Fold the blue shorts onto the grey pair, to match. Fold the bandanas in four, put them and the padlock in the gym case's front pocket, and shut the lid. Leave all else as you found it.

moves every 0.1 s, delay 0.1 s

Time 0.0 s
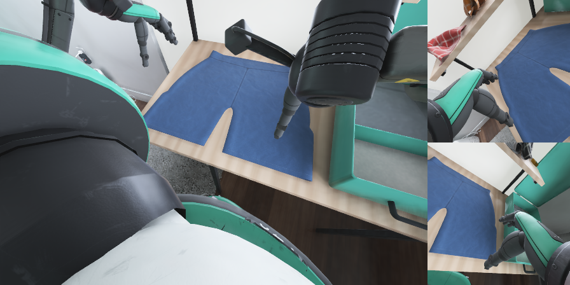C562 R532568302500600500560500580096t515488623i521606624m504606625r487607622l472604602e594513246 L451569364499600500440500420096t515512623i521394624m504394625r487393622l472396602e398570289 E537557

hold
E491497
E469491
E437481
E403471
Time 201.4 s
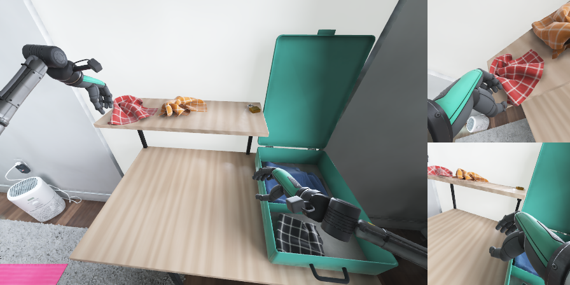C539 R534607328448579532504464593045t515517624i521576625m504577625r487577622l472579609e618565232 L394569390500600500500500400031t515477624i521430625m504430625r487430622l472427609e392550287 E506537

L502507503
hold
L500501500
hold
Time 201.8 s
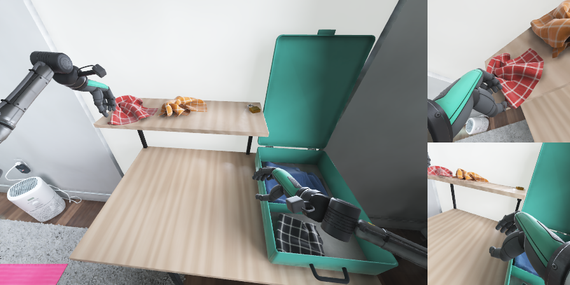C539 R534607328448579532504464593045t515517624i521576625m504577625r487577622l472579609e618565232 L395572391500600500500500400031t515477624i521430625m504430625r487430622l472427609e392552287 E506537

hold
L500500499
L500502498
L500505496
L499508495499501500500
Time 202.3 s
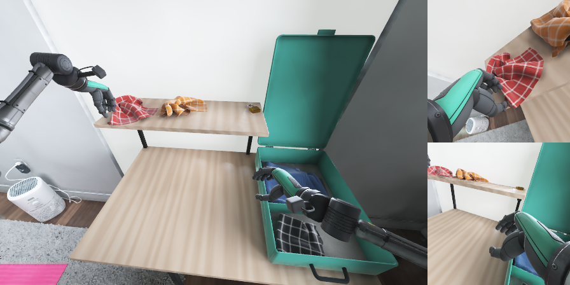C539 R534607328448579532504464593045t515517624i521576625m504577625r487577622l472579609e618565232 L395573391500600501500501400031t515477624i521430625m504430625r487430622l472427609e392552287 E506537

L499511495
L499511496
L500512498
L500511499
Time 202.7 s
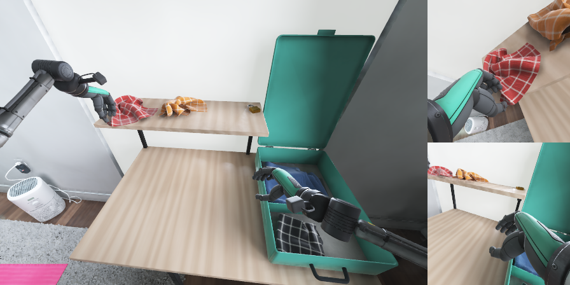C539 R534607328448579532504464593045t515517624i521576625m504577625r487577622l472579609e618565232 L394577389500600500499500400031t515477624i521430625m504430625r487430622l472427609e391554285 E506537

L500509499
L500505500
hold
hold
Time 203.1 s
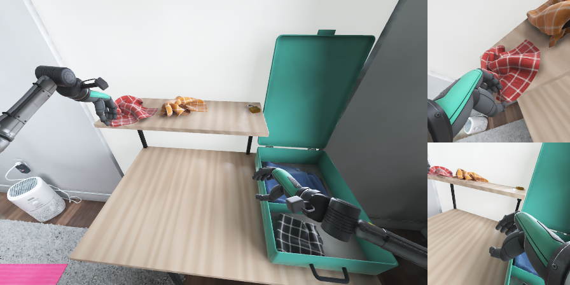C539 R534607328448579532504464593045t515517624i521576625m504577625r487577622l472579609e618565232 L394581389500600500499500400031t515477624i521430625m504430625r487430622l472427609e390555284 E506537

hold
L500501500
hold
L500502500
L500503500
hold
L500503499i500499501
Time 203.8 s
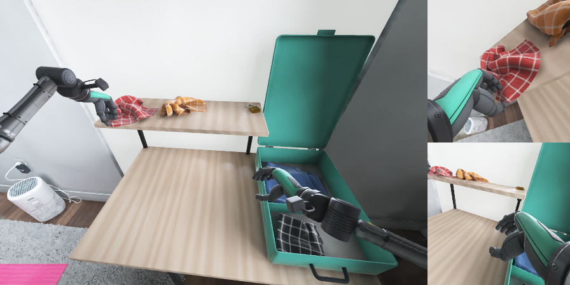C539 R534607328448579532504464593045t515517624i521576625m504577625r487577622l472579609e618565232 L394581389500600500499500400031t515477624i521431625m504430625r487430622l472427609e390555284 E506537

hold
Li500499501
L500504500t500499500i500501500r500504500l500504500
Lt500494499i500504499m500502500r500506500l500507500
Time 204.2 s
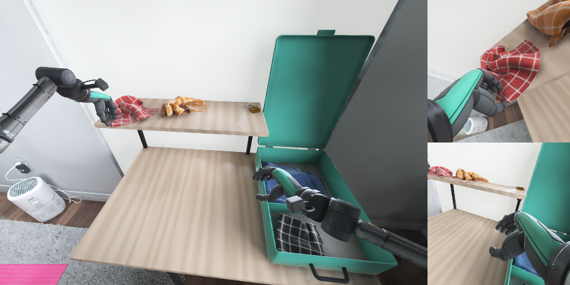C539 R534607329448579532504464593045t515517624i521576625m504577625r487577622l472579609e618565233 L394581389500600501499501400031t515477624i521431626m504430625r487430622l472428609e390556284 E506537

Lt500498500i500502500r500501500l500501500
L500504500499500500500t500497500i500503500m500501500r500503500l500503500
Lt501490498i500507499m500502499r500503500l500503500
Lt502479493i500512496m500506498r500504500
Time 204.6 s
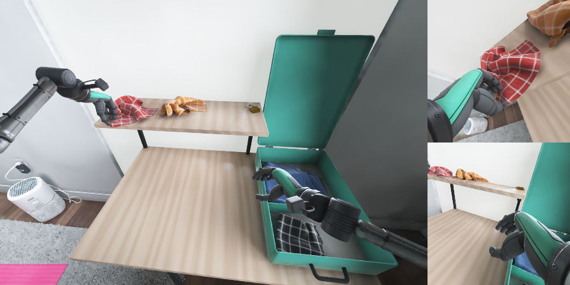C539 R534607328448579532504464593045t515517624i521576625m504577625r487577622l472579609e618565232 L394581389500600501499501400025t515473624i521433625m504432625r487434622l472432609e390556284 E506537

L500503500t503474490i500515495m500508497r500503500l500503500
Lm500507498r500503500l500503500
L500502500t501489496i500508498
Li499509498m500503500r500503500l500503500
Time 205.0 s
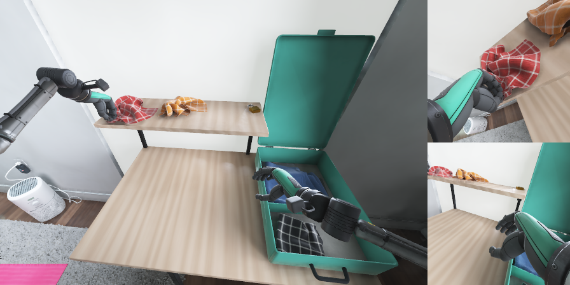C539 R534607328448579532504464593045t515517624i521576625m504577625r487577622l472579609e618565232 L395581389500600500499500400000t516453618i521443623m504440622r487439622l472437609e390556284 E506537

L500503500t502492497i499509497m500503500r500503500l500503500
Lt502493498i499508498r500504500l500504500
Lt502492497i500509497m500503500
Li500509498r500503500l501503500
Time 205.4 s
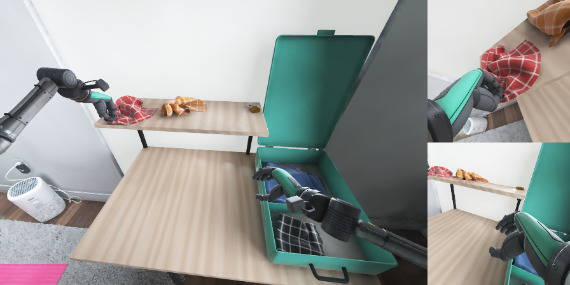C539 R534607329448579532504464593045t515517624i521576625m504577625r487577622l472579609e618565233 L394581389500600500499500400000t515452619i521444623m504443622r487443622l472441609e390556284 E506537

L500503501t503489495i499511496m500503500
Lt503488495m500503500r500502500l500502500
L500504500t503486494i499512496m500503499r500502500l500502500
Lm501503499r500502500
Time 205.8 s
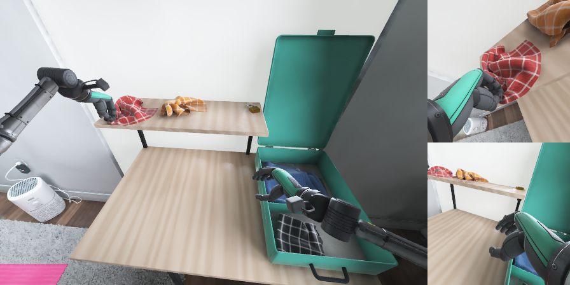C539 R534607329448579532504464593045t515517624i521576625m504577625r487577622l472579609e618565233 L395581390500600500499500400000t514452619i520446623m504445623r487445622l472444609e391556285 E506537

Lt504485493i500513495m501504499r500502500l500502500
L499504501r500502500l500502500
Lm500505498
L501503500t504486493i498513495r500502500
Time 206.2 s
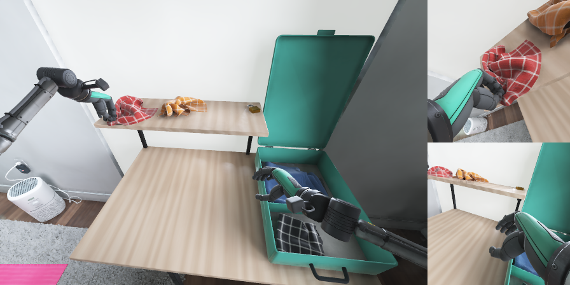C539 R534607329448579532504464593045t515517624i521576625m504577625r487577622l472579609e618565233 L394581390500600500499500400000t514451619i522447624m505446624r487448622l472446610e391556285 E506537

Ll500501500
Lm500505498
Lt505485493i500513494
hold
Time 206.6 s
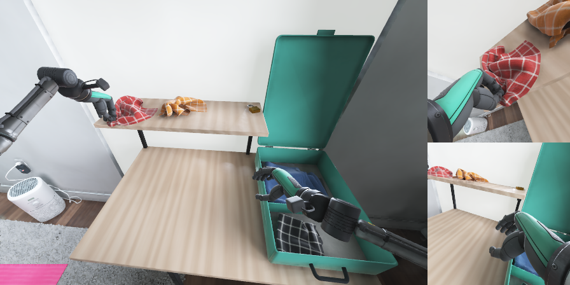C539 R534607329448579533504464593045t515517624i521576625m504577625r487577622l472579609e618565233 L395581390500600500499500400000t513451619i520447624m504446624r487449622l472447610e391556285 E506537

hold
Li498513495m501505498l500501500
Lt505485492
Lt502507505i499501502m500502502r500504500l500504500
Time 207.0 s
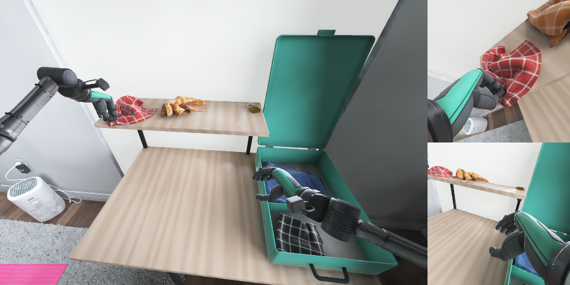C539 R534607328448579532504464593045t515517624i521576625m504577625r487577622l472579609e618565233 L395581390500600500499500400000t513451620i521448624m504446624r487449622l472448610e391556285 E506537

L499503500i500503501
L499503500t502504504i500504500m500504501
L499500500500500500500t502498501i500505498m500506499
L499494499501500500500t502496500m500506499
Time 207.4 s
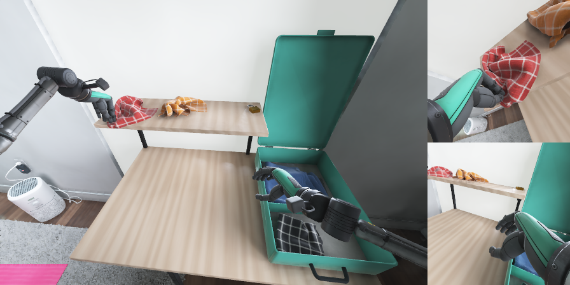C539 R534607329448579533504464593045t515517624i521576625m504577625r487577622l472579609e618565233 L395581390500600500499500400000t513457624i521449626m504448626r487453622l472451610e391555285 E506537

L499487498502500500500t503489496i499509497m500504498
L499480496502500499500t504478490i498515494m501507496
L499475495503500499500t505471484i497519491m501509494
L499474495503500500500t505472486i497519491
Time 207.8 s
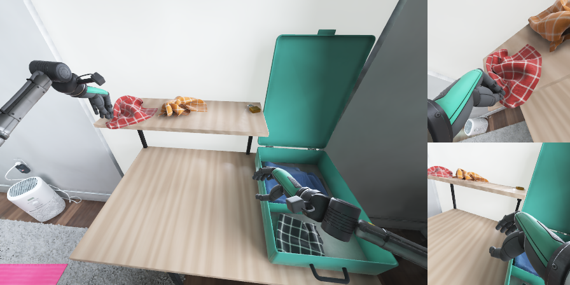C539 R534607328448579532504464593045t515517624i521576625m504577625r487577622l472579609e618565232 L394575388501600503499503400000t513453624i523451625m503449626r487453622l472451610e389554283 E506537

L499483497502500500500t505475487i496517492
Lt503501501i499500500m502502499r500496500l500496500
Lt503504501i500499500m502502499
L500500500t503506502i500498500m502501499
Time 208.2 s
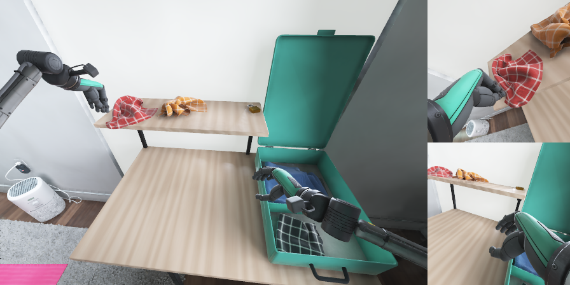C539 R534607328448579532504464593045t515517624i521576625m504577625r487577622l472579609e618565232 L394569388501600505499505400000t512452623i522451625m503448626r487452622l472449609e388553283 E506537

Lt503499499i500502499m501503498
Lt503496498i500503499m500503498
Lt502501500i500501500m500502499
Lt501501500m500502499
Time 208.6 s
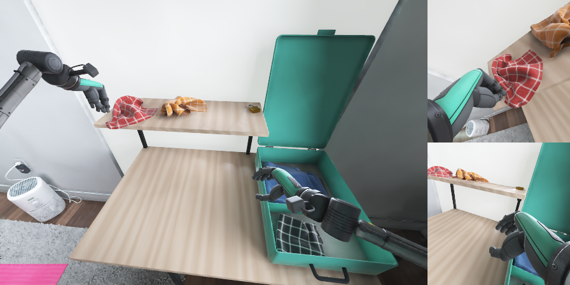C539 R534607328448579532504464593045t515517624i521576625m504577625r487577622l472579609e618565232 L394569387501600505499505400000t513453622i522450625m503448626r487449622l472447610e388553283 E506537

hold
Lt501501500
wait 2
Lt501500499i501500500
Lt501501499
Lm500501500
Li500499500
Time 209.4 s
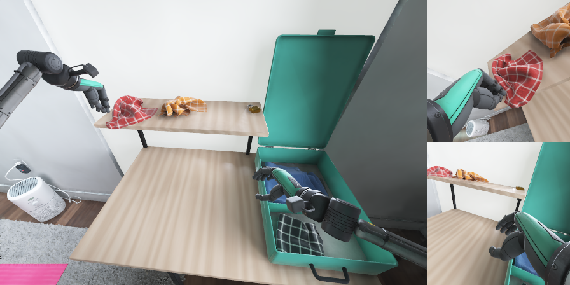C539 R534607328448579532504464593045t515517624i521576625m504577625r487577622l472579609e618565232 L394569387501600505499505400000t513454622i523451625m503448626r487449622l472447610e388553283 E506537

hold
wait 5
L500500500r500499500l500499500
Lt500504501i501497501m500498500r500497500l500497500
L500501500t500510502i500492501m499493500r500493500l501495500
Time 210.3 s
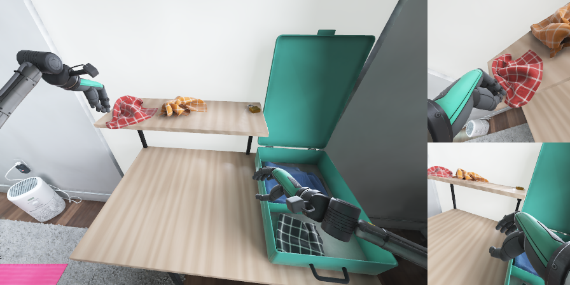C539 R534607328448579532504464593045t515517624i521576625m504577625r487577622l472579609e618565232 L394569387501600505499505400000t513455621i523449625m503448626r487449622l472447610e388553283 E506537

L500502500499500500500t500512502i500492501r500493500l500493500
L501502500i500492501m500494500r500494500
L501502500t501507501i499494500m501494500r500494500l500494500
L501502500499500501500i499496499l500495500
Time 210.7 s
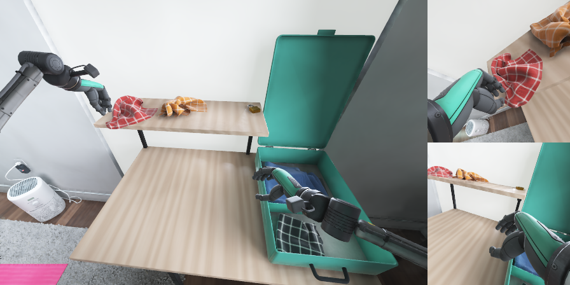C539 R534607328448579532504464593045t515517624i521576625m504577625r487577622l472579609e618565232 L394570388501600504499504400011t513467623i523440627m503441626r487441622l472440609e388553283 E506537

L500502500t501505500i499495499m501495499r500495500l500494500
L500502501499500500500r500496500
Lt501505500i499495500m500495500r500495500l500495500
L500502500499500500500m500496500r500495500l500495500
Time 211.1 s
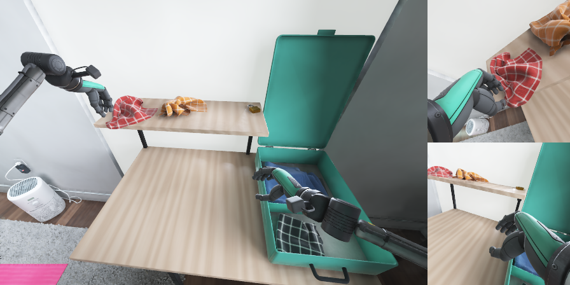C539 R534607328448579532504464593045t515517624i521576625m504577625r487577622l472579609e618565232 L394571388501600503499503400022t514472624i522434626m504435625r487435622l472433610e389553283 E506537

L500502500t501504501i499496500m500495500r500495500l500494500
L501502500t500504501i499496500m500496500r500496500
L501501500499500500500t500505500i500495499m500495500r500495500l500495500
L500502500i500497500
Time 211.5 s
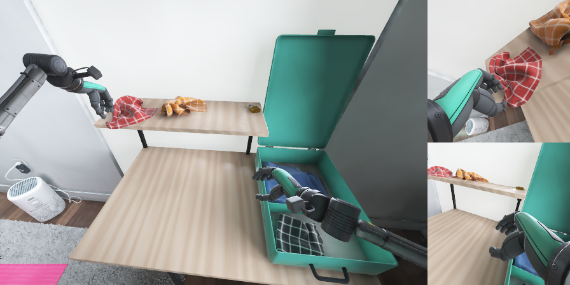C539 R534607328448579532504464593045t515517624i521576625m504577625r487577622l472579609e618565232 L395572388500600502499502400032t515477625i521429626m504430625r487429622l472427610e389553284 E506537

L500502500499500501500t500505500i500495500m500495500r500495500l500495500
L500503500
L501503500499500500500t500505500i500495500m500495500r500495500l500495500
L501505500
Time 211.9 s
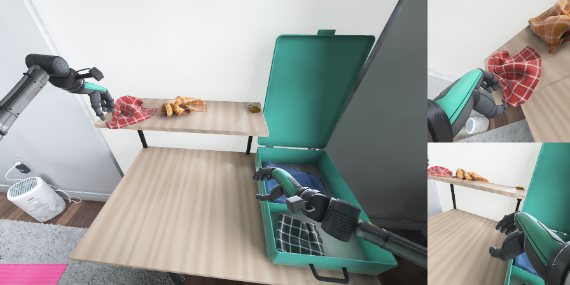C539 R534607328448579532504464593045t515517624i521576625m504577625r487577622l472579609e618565232 L395573388499600501499501400043t515482624i521424626m504424625r487424622l472422610e390553284 E506537

L500508500i500497500m500497500r500497500
L500510500
L500512500t501501500
L500511500
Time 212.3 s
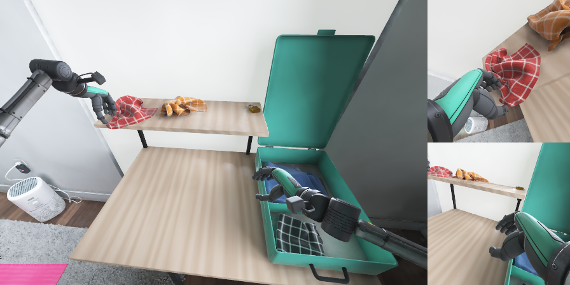C539 R534607328448579532504464593045t515517624i521576625m504577625r487577622l472579609e618565232 L395577388500600500499500400049t515485624i521421626m504421625r487420622l472419610e390554284 E506537

L500509500
L500506500
L500504500
hold
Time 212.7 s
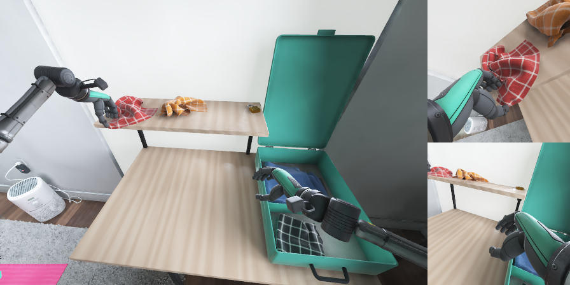C539 R534607328448579532504464593045t515517624i521576625m504577625r487577622l472579609e618565232 L395580388500600500499500400050t515485624i521421626m504421625r487420622l472419610e390556283 E506537

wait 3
L500501500
L500502500
L500503499
L500504499
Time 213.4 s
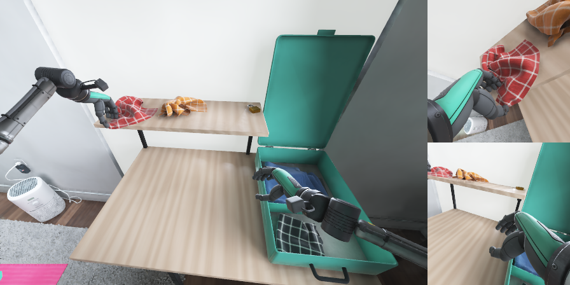C539 R534607328448579532504464593045t515517624i521576625m504577625r487577622l472579609e618565232 L395581388500600501499501400050t515485624i521421625m504421625r487420622l472419610e390556283 E506537

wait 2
L500504500
Li500501500m501500500
Lt500498500r500504500l500503500
L500505500t500493500i500503500m500502500r500506500l500505500
Lt500499500i500501500m499500500r500503500l500502500
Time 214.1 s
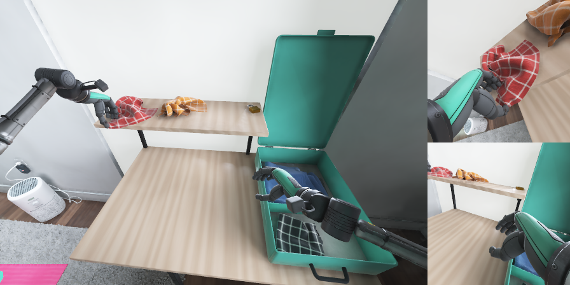C539 R534607329448579532504464593045t515517624i521576625m504577625r487577622l472579609e618565233 L395581388500600501499501400049t515485624i521421625m504421625r487421622l472419610e389556283 E506537

Lt500493500i500504500m500502500r500503500l500503500
Lt500489498i500508499m500504499r500503500l500503500
Lt500490498i500507499
Lt501488497i500510499m500506499r500503500l500504500
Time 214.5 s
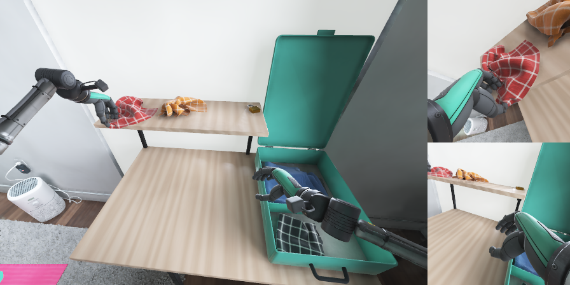C539 R534607328448579532504464593045t515517624i521576625m504577625r487577622l472579609e618565232 L395581388500600502499502400039t515477624i521423625m504423625r487426622l472424610e389556283 E506537

Lt500495499i500506500m500504500r500503500
L500505500t501492498i500508499m500505500r500503500l500503500
Lt500495499m500504500r500504500l500504500
Lt500492499i500507499m500504500
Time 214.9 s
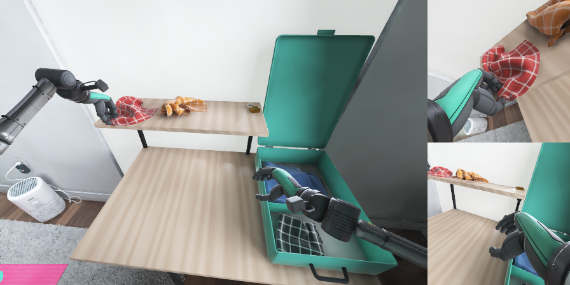C539 R534607328448579532504464593045t515517624i521576625m504577625r487577622l472579609e618565232 L395581388500600501499501400023t516467622i521431624m504429624r487430622l472428610e389556283 E506537

Lm500504500r500503500l500503500
Lt501489497i500508499m500505500r500503500l500503500
L500504500m500505500r500504500l500504500
Lt501489496i500508498m500506499r500504500l500504500
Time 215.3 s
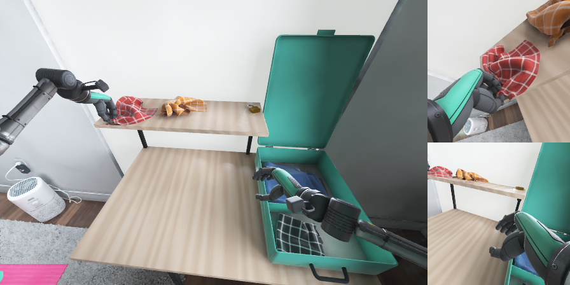C539 R534607328448579532504464593045t515517624i521576625m504577625r487577622l472579609e618565232 L395581389500600501499501400010t516460621i521437623m504433624r487434622l472432610e390556283 E506537

L500505500t500492497r500504500l500503500
Lt501488495i500510497m500506498l501503500
Lt501487495i499511497r500502500
Lt501486494m501506499
